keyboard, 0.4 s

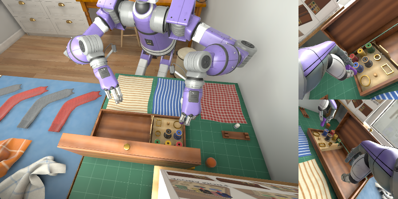R -143 476 362, 8 99 -15, 48 -17 -86, 35, tips 15 22 124, 23 72 126, 6 72 125, -10 40 66. L 135 493 267, 0 100 -4, 10 4 99, 9, tips 15 -34 124, 25 -57 126, 7 -59 125, -10 -42 56. Base. Camera 1379, 0 81 59, 100 0 0

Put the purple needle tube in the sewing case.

R> x1 L> a74 f8 s20 x9
